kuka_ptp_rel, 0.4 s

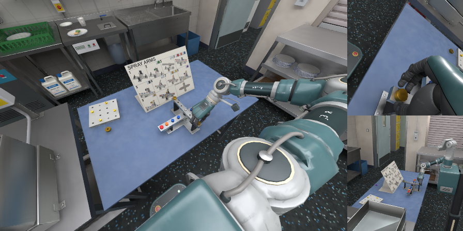R joints 72 99 -98 112 -56 58 90, 308 -350 113, 1 0 -100, 10 100 0, 25, tips 15 26 124, 24 66 125, 5 66 125, -10 43 57, -22 42 51. Torso joints 797. Base. Head -35 54. Camera 110 -48 649, 48 -33 -81, -57 -82 0

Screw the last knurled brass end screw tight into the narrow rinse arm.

PTP_REL {A1 -0.61, A2 -11.32, A3 4.28, A4 -5.31, A5 -6.26, A6 22.79, A7 -23.52}
GRIP(29.9)
SET_thumb({thumb_x 0.0, thumb_y 1.1, thumb_z 0.0})
SET_middle({middle_x 1.1, middle_y 0.0, middle_z 0.0})
SET_ring({ring_x 0.1, ring_y -0.6, ring_z 3.8})
SET_little({little_x 0.0, little_y -1.3, little_z 4.4})
